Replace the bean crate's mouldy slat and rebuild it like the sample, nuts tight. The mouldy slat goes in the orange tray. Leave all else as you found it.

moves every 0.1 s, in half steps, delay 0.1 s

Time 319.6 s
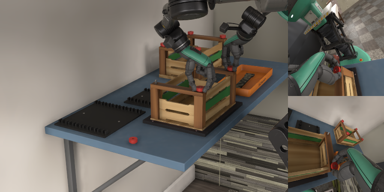C520 R571625669500600500463500593018t513531624i525563625m507564625r490543556l478542551e636566709 L536626615500600501401500516017t517468624i524436625m506435625r490457556l478458550e521543549

R499500502500528500500
R502500501501534498500t504532485m498481491e474512487
R502498501501532498500e470502489
R502500501501526498500t502531485m498482491e475494493
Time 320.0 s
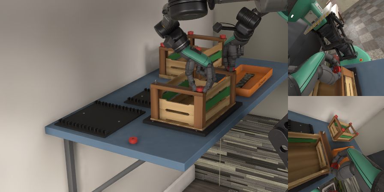C520 R570625668500600500482500598016t521532624i525562624m506565625r490543556l478542551e632569707 L536626615500600501401500516017t517468624i524436625m506435625r490457556l478458550e521543549

R504500501500516500500
hold
hold
R504496501t503524490i497490496m500486494e493492502 L503496503t495476490i499511496m500513495
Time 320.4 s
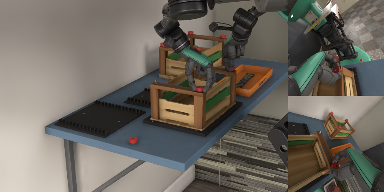C520 R570625668499600500491500600016t519532624i524561624m505565625r490543556l478542551e629568706 L536626615500600501401500516017t517468624i524436625m506435625r490457556l478458550e521543549

Rt501509497i499496499m500495498e492488504 Lt497491497i500504499m500504498
R504496501t500499500i500501500m500501500 L504496501t500501500i500499500m500499500
Ri501501500m500501500 Lt499501500i499499500m500499500
Rt500499500i500502500m500502500 Lt498502500i499499500m500498500
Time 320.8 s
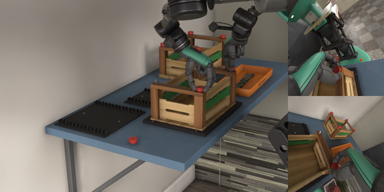C520 R570624668500600500491500600020t519530624i524563625m505566625r490543556l478542551e628566707 L536625616500600501401500516020t518469624i524434625m506434625r490457556l478458550e521543549

R504494501t500499500i500502500m500502500 L503494500t498502500i500498500m500498500
R502478501t499494500i500505500m500505500r500499502l500499501 L500480500t498506500i500494500m500495500r500501501l500501501
R495460509501494498500t497486500i500513500m501511500r500497503l501497503e496466512 L496464499500496500500t498513500i500489500m500489500r500501502l501503503e499478492
R476464532500468500500t497487500i499513500r500498506l500499504e517444527 L475466490500474500500t498513500m500491500r500502506l500501504
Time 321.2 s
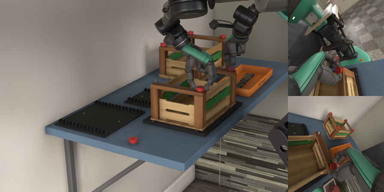C520 R570621669500600500491500600027t519526624i525567625m505570625r490542557l478541551e628566707 L537622616500600501401500516029t517474624i524430625m506430625r490457556l478459551e521543549

R458480559498442499500t497492500i499508500m501505500r500499504l501498504e550438537 L451478481500450500500t499508500i500495500m500495500r500501504l501502504
R447492575498424499500r500500503l501499505e575446537 L435490473498432499500r500502506l500501505
R442498584499418502500r500501504l501499504e586456531 L427496472500424500500r500501505
R440500588499414502500l500500504e582464523 L423500471500420500500t500499500l500500503
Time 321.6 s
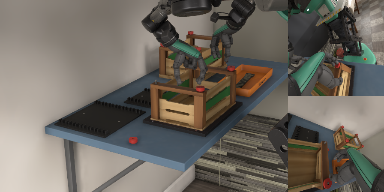C520 R561617681501600500451500587047t516516624i524578625m506577625r490540562l479539557e636554713 L526618612500600500402500478047t515484624i524423625m506423625r490459563l478461557e522540539

R440500588499414502500r500500503l500500502e564470513 L425498473500422500500l501500502
R441498586497416503500 L426498471500424500500r500500501
R445500584497418503500r500499501 L427500472500426500500
R448512577497426503500 L435500476500432500500
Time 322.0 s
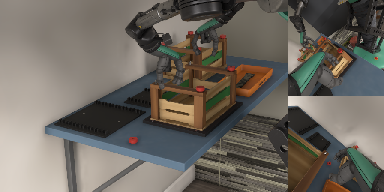C520 R549618699502600500410502543047t516516624i524578625m506577625r490540565l479539559e649548716 L510618605500600500430500429046t515483624i524423625m506423625r490460566l479461559e526540525

R453524568499436504500 L442500479500440500500
R462538557499446504500 L444500480499442502500e516494467
R475572541500464503500e461524491 L436500477499434502500e515490471
R487606523500482503500e459540487 L430504475500426500500e514492473
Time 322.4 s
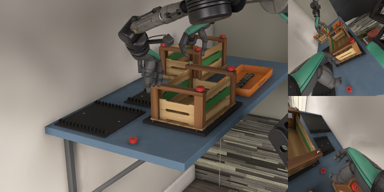C520 R541624712501600500400501501047t516516624i524578625m506577625r490540566l479539559e646548716 L497619601500600499469500405046t515483624i524423625m506423625r490460566l479461559e529540517

R495616509e464546484 L429524473502426501500e510496485
R502614501 L438556475500436500500
R500588500502500501500 L460586486500460500500
R500562500 L484608495499482502500
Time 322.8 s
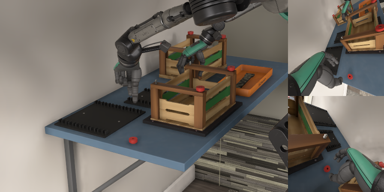C520 R540647714501600500400501496047t516516624i524578625m506577625r490540566l479539559e638557713 L483626596501600500517500401046t515483624i524423625m506423625r490460566l479461559e531539513

R500530500 L499612502
L503602503502500501500
L504580501e493542528
L503556500
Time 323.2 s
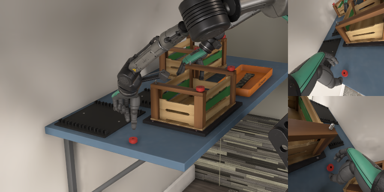C520 R540653714500600500400500496047t516516624i524578625m506577625r490540566l479539559e636561711 L482645595500600500521500402046t515483624i524423625m506423625r490460566l479461559e529549520

L502526501
R502500501
L501500498
hold
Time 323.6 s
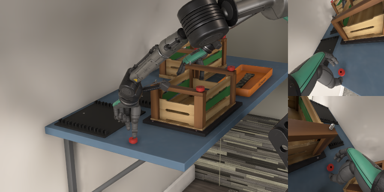C520 R540653714500600500400500496047t516516624i524578625m506577625r490540566l479539559e636561711 L482653595500600500521500402046t515483624i524423625m506423625r490460566l479461559e528553523

hold
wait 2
R500498497
hold
hold
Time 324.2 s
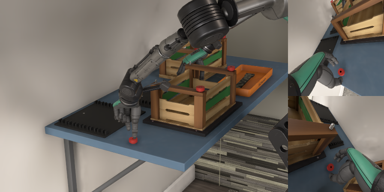C520 R540653714500600500400500496047t516516624i524578625m506577625r490540566l479539559e636561711 L482653595500600500521500402046t515483624i524423625m506423625r490460566l479461559e528553523

R500502500 L500502500
R500514500t499506500i500494500m500494500 L500514500t500494500i500506500m500506500
R500528500t499512500i500489500m500489500 L500528500t500488500i500512500m500511500
R498532499t500512500i500489500m500488500 L500532500t500488500i500512500m500512500
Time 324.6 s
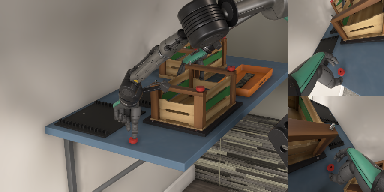C520 R540654714500600500400500496045t515517624i524577625m506576625r490540566l479539559e636562711 L482654595500600500521500402043t515482624i524424625m506424625r490460566l479461559e528554523

R498528499t500511500i500490500m500490500 L500530500t500493500i500504500m500507500
R500516500t501503499i500499500m500498499 L502518501t500497499i499502499m500502499
R501506498t501508498i499497500m500497499r500501498l500501498 Lt501492498i499505499m500504499r500500497l500499498
Rt501513496i499495498m500495498r500500497l501500497 Lt501491498l501500497
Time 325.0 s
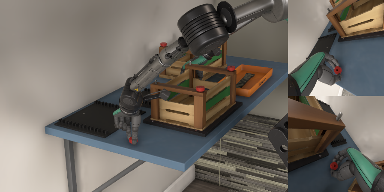C520 R539659714500600500400500496022t515528624i524566625m506564625r490540566l479539559e634565709 L482660595500600500521500402023t515472624i524434625m506435625r490460566l479461559e528558525

R501498498i499493498m500494498l501501497 L500496500t500493498m500503499r500500497l501500497
R500480500t501512497i499491498m500493498r500500497l501501497 L500478500t500492498m500503499r500500497l501499497
R499456502500498500500m500494498r500500497e510472513 L498454499500496500500r500500497l500500498
R500430500500488500500l500500498e516464518 L498428499497482500500t501490497i499507498m500505498r500500497l500500498
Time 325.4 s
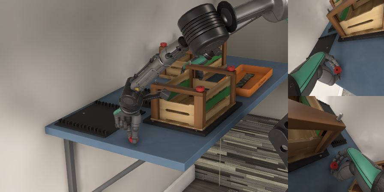C520 R540658713500600500400500496019t515531624i524566625m506563624r490540562l479540556e634564709 L483658595500600500521500402020t515470624i524435626m506436625r490460562l479461556e528557524

R501414498500478500500t501513496r500500497l500500498e522464518 L500414497497468500500r500500497l500500498
R501416498500476500500l500500498e520470514 L500414497500462500500t502488497i499508498m500506498l500499498e498408486
R498426499499476502500 L500424497500464500500t502486497i499509498r500499497l500499498e502418491
R498434499497478500500r500501498l500501498 L500432497498466499500e506436489
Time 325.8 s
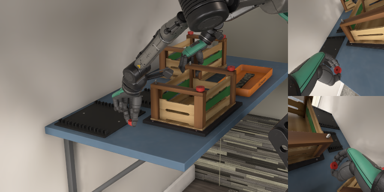C520 R540642714500600501401500484019t515530624i524565625m506563624r491540559l479540553e638557713 L482642595499600500539500408019t515470624i524435625m506436624r490460559l479460553e528541520

R500434500498476499500 L500434500498464499500l500499499e514464476
R497418497500468500500 L502422507500454500500t502486496m499506498r499499499e522494456
R499412492500458500500r499501499l500501499e500490503 L505414509500442500500e524516455
R497418482498442499500e477484497 L507420523499428502500e508516483
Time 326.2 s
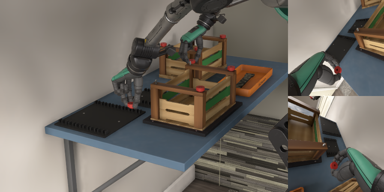C520 R539628713500600501406500465019t515530624i524565625m506563624r491541557l479541552e640553714 L483628596501600499562499421019t515470624i524435626m506437625r490459557l478459551e531533515

R495442471498428499500e452490489 L513444538499420502500r500498499l500499499e482502529
R490470461498418499500r500502499e434500480 L520474555502416501500e462494572
R490492456500416500500 L525492564502414501500
R489500453500416500500 L530502568500414500500
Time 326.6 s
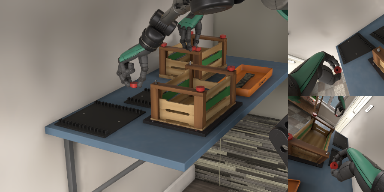C520 R539615707500600501433501425019t515530624i524565625m506563624r490542556l478542551e632552712 L486615603500600500594500466019t515470624i524435626m506437625r490457556l478458551e529534518

R492500452498418499500 L531502566500414500500e464504638
R494498454498420499500 L533502565498416499500e476506638
R494500457500422500500 L531502566498416499500e489516641
R495502465500436500500 L533502568501416498500e502526635
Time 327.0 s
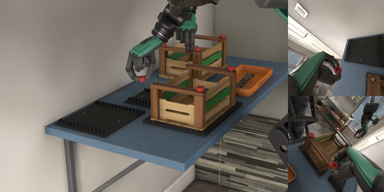C520 R537615697500600500487500401019t515530624i524565625m506563624r490543556l478542551e616554704 L491615616499600500596501527019t515470624i524435626m506437625r490457556l478458550e522534544

R496506473500452500500 L533504565500416500500e514532627
R498504486500474500500 L531502564500418500500e524534617
R499500494500490500500 L529500562498420499500e534534607
L524504550500434500500e534530589
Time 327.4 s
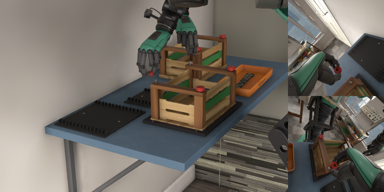C520 R536616692500600500523500403019t515530624i524565625m506563624r490543556l478542551e605553696 L497616630500600500564500577019t515470624i524435626m506437625r490457556l478458550e524540570

L518506535500452500500
L508506519500474500500
hold
hold
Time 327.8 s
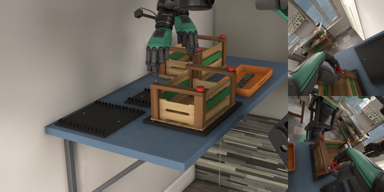C520 R536616692500600500524500403019t515530624i524565625m506563624r490543556l478542551e605553696 L501617638500600499531501595019t515470624i524435626m506437625r490457556l478458550e530546585

R501500498
hold
hold
R500502500 L500502500
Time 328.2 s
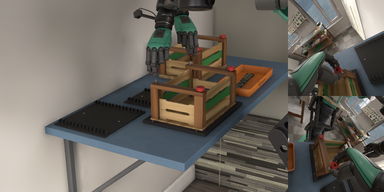C520 R536616691500600500524500403019t515530624i524565625m506563624r490543556l478542551e605553696 L501617638500600499531501595019t515470624i524435626m506437625r490457556l478458550e530546585

R500508500 L502506501503498500500
R500512503 L502508501
R500512503 L500508500
R502510501 L500508500
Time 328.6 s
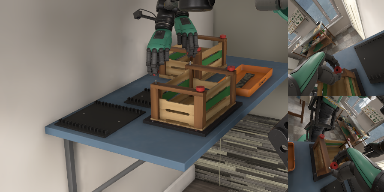C520 R536617692500600500524500403019t515530624i524565625m506563624r490543556l478542551e604554696 L501618638500600500530500595019t515470624i524435626m506437625r490457556l478458550e530546585

R502510501 L502510501
R500512503500502500500t500512497 L502510501
R499512502 L502508501
R498510499 L501508498
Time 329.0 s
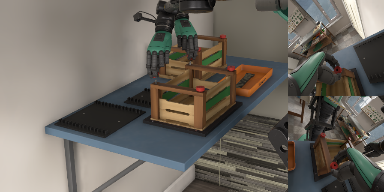C520 R536619692500600500524500403019t515530624i524565625m506563624r490543556l478542551e604555695 L501620638500600500530500595019t515470624i524435626m506437625r490457556l478458550e531547585

R497508495 L503510497
R498508493 L505510494
R498508496 L504508495
R500508500 L500508500
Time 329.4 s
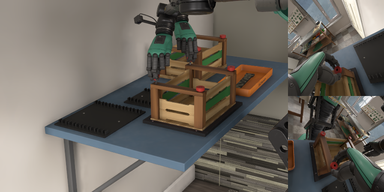C520 R535622692500600500523500403019t515530624i524565625m506562624r490543556l478542551e603556694 L502622638500600500530500595019t515470624i524435626m506437625r490457556l478458550e531549585

R502508501 L499506502
hold
L500500500t501487496i498510497
hold
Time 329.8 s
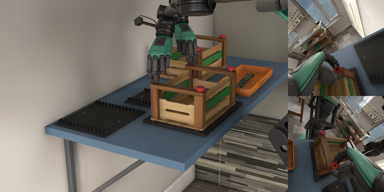C520 R535623692500600500523500403019t514530624i524565625m506563624r490543556l478542551e603557693 L502623638500600500530500595019t515470624i524435626m506437625r490457556l478458550e531549585

hold
R500502500t502515496i499491497m500493498 L500502500t501484495i499511497m500506498
R500504500500504500500t503520493i499488496m500491496 L500506500500504500500t502479493i499513496m500508497
R500504500500528500500 L501504498500526500500t502478492
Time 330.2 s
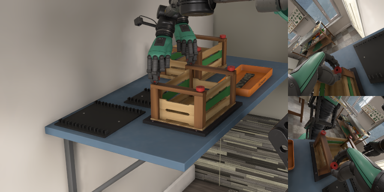C520 R535624692500600500523500403019t514530624i524565625m506563625r490543556l478542551e603557693 L502624638500600500530500595019t515470624i523436626m506437625r490457556l478458550e531549585

R502502501501556498500t503522493i498487496m499489496e560500553 L501500498500554500500t503477492i498514495m500510496
R503502503501584498500m499490496 L498500499500584500500
R505502504503602500500 L498500499502604501500e470456435
R505502504502612501500 L498498499502612501500
